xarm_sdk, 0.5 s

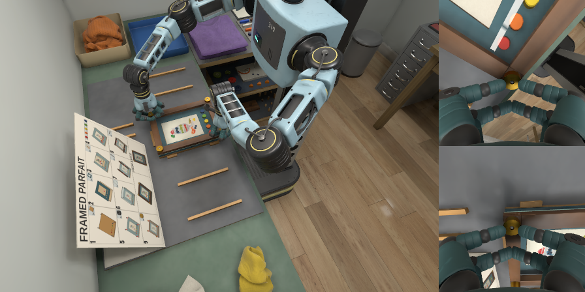R 564 -70 833, 0 9 -100, -100 4 0, 15, tips 19 -15 107, 19 16 107, -19 5 107, -19 -5 107. L 298 111 833, -5 8 -100, -83 -56 0, 15, tips 19 15 107, 19 -15 107, -19 -5 108, -19 5 108. Base. Camera 510 643 1636, -18 -51 -84, -94 34 -1
right.set_servo_cartesian([563.6, -69.9, 832.7, -180.0, 5.0, -92.5])
right.set_gripper_position(113)
right.move_thumb(18.6, -15.3, 107.2)
right.move_index(18.6, 15.8, 106.9)
right.move_middle(-18.6, 4.8, 107.4)
right.move_ring(-18.6, -4.9, 106.9)
left.set_servo_cartesian([297.8, 111.1, 832.7, -180.0, 5.4, -56.0])
left.set_gripper_position(112)
left.move_thumb(18.6, 15.5, 107.5)
left.move_index(18.6, -15.5, 107.3)
left.move_middle(-18.6, -4.7, 107.9)
left.move_ring(-18.6, 5.0, 107.7)
base.move(0.0, 0.0, 0.0)

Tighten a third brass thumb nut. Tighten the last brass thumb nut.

right.set_servo_cartesian([571.1, -71.7, 830.0, -179.8, 5.4, -115.3])
right.set_gripper_position(0)
right.move_thumb(18.6, -5.2, 100.2)
right.move_index(18.6, 0.8, 96.0)
right.move_middle(-18.6, -9.1, 95.3)
right.move_ring(-18.6, 8.9, 95.0)
left.set_servo_cartesian([304.8, 114.3, 830.2, -180.3, 5.5, -78.7])
left.set_gripper_position(0)
left.move_thumb(18.6, 5.5, 100.5)
left.move_index(18.6, 0.5, 96.3)
left.move_middle(-18.6, 10.3, 94.8)
left.move_ring(-18.6, -9.9, 94.7)
